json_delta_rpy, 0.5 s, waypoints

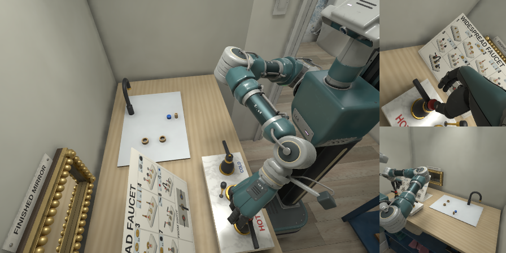R 408 299 166, 3 1 -100, 90 43 3, 28, tips 15 25 125, 23 69 125, 6 69 126, -10 40 66, -21 39 59. Base. Camera 566 456 717, -7 -67 -74, -99 12 -2

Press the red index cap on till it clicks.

{"arm": {"position": {"x": -0.3, "y": -1.2, "z": -5.3}, "rotation": {"roll": -0.1, "pitch": 0.0, "yaw": 0.0}, "thumb": {"thumb_x": 0.1, "thumb_y": -1.1, "thumb_z": 0.2}, "index": {"index_x": 0.0, "index_y": 0.3, "index_z": 0.0}, "middle": {"middle_x": 0.0, "middle_y": 0.1, "middle_z": 0.0}, "ring": {"ring_x": -0.1, "ring_y": 0.7, "ring_z": -0.8}, "little": {"little_x": -0.2, "little_y": 0.5, "little_z": -0.5}}, "base": {"forward": 0.0, "left": 0.1, "turn_left": 0.0}}
